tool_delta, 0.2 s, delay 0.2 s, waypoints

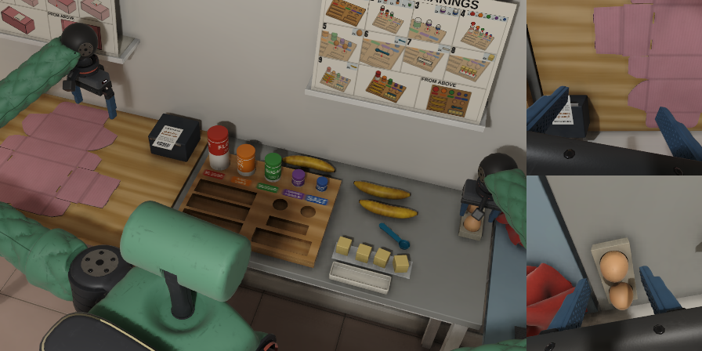R 568 1276 1059, 6 98 19, -96 0 29, 63. L -446 1115 1298, 0 100 0, -85 0 52, 110. Camera 1359, 0 73 68, 100 -1 0

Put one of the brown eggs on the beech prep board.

R502502535501499502500 L500500500500500500500
